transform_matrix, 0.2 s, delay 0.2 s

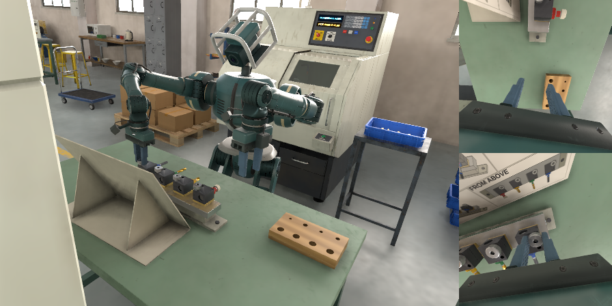R 516 -194 124, 0 0 -100, -27 -96 0, 26. L 602 253 245, 0 0 -100, -93 36 0, 46. Base. Camera 1327 496 631, -84 -35 -41, -41 91 6
right matrix: 0.964 -0.266 0.002 0.516 -0.266 -0.964 -0.001 -0.194 0.002 0.000 -1.000 0.124; gripper: 0.026
left matrix: -0.357 -0.934 -0.002 0.602 -0.934 0.357 0.000 0.253 0.000 0.002 -1.000 0.245; gripper: 0.046
base: 0.000 0.000 0.000

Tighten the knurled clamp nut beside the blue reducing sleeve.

right matrix: 0.340 -0.940 -0.005 0.515 -0.940 -0.340 -0.002 -0.194 0.000 0.005 -1.000 0.123; gripper: 0.000
left matrix: -0.357 -0.934 -0.002 0.603 -0.934 0.357 0.001 0.253 0.000 0.002 -1.000 0.245
